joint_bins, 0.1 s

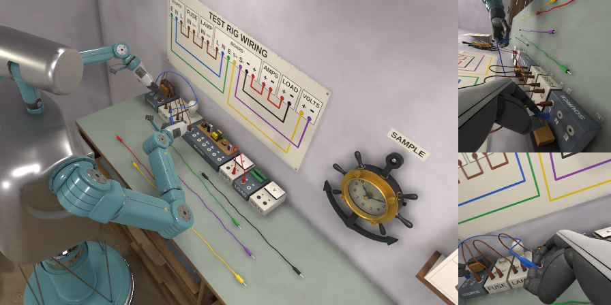R joints 50 22 -67 108 -2 -56 125, 535 55 142, 31 81 -51, 93 -35 0, 1, tips 17 34 106, 19 56 108, 6 44 64. L joints 60 47 -48 68 100 -58 -102, 628 317 98, 56 0 -83, 0 100 0, 0, tips 15 -37 125, 16 -58 126, 7 -44 63. Torso joints 297. Base. Camera -82 -793 1136, 52 44 -73, 74 -65 13

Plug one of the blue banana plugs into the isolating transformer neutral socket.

128 128 128 128 128 128 128 0 128 128 128 128 128 128 128 128 128 128 127 128 126 129 127 127 0 128 128 128 128 128 128 128 128 128 128 128 128 128
